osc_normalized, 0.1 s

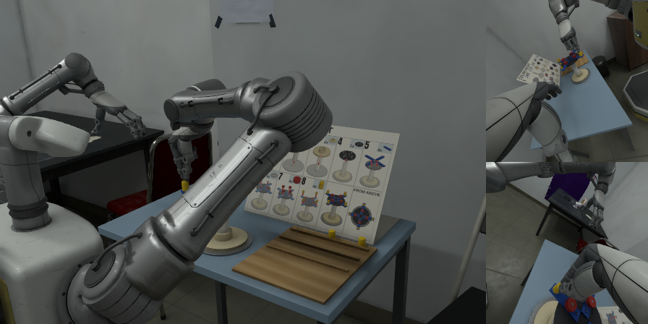R 470 74 209, 0 0 -100, 18 98 0, 0, tips 17 43 134, 19 56 136, 7 47 75, -11 44 66. L 509 448 235, 0 0 -100, -36 93 0, 104, tips 6 35 118, 25 -136 118, 7 -137 118, -12 -138 114. Base. Camera -252 -830 611, 68 66 -31, 68 -73 -5

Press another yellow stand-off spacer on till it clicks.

[0.001, 0.001, -0.014, 0.000, 0.000, 0.000, 1.00, 0.000, 0.000, 0.000, 0.000, 0.000, 0.000, 0.000, 0.000, 0.000, 0.000, 0.000, 0.000, 0.000, 0.000, 0.000, 0.000, 0.000, 0.000, -1.00, 0.000, 0.000, 0.000, 0.000, 0.000, 0.000, 0.000, 0.000, 0.000, 0.000, 0.000, 0.000, 0.000, 0.000, 0.000]
